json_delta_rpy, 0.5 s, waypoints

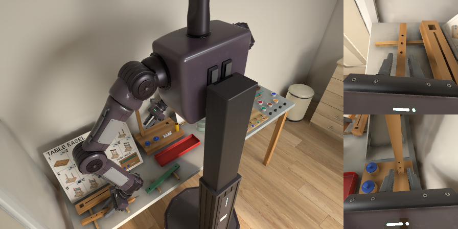R 454 68 870, 0 82 -57, 100 0 0, 28. L 144 492 788, 12 81 -58, 99 -15 0, 34. Base. Camera -461 451 1797, 64 -40 -66, -58 -81 -7

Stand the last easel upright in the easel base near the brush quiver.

{"right": {"position": {"x": -0.1, "y": -0.2, "z": 0.1}, "rotation": {"roll": -0.2, "pitch": 0.3, "yaw": -0.1}}, "left": {"position": {"x": -0.2, "y": -0.6, "z": -0.1}, "rotation": {"roll": 0.4, "pitch": -0.2, "yaw": -0.5}, "grip": 0.00}, "base": {"forward": 0.0, "left": -0.6, "turn_left": 0.0}}
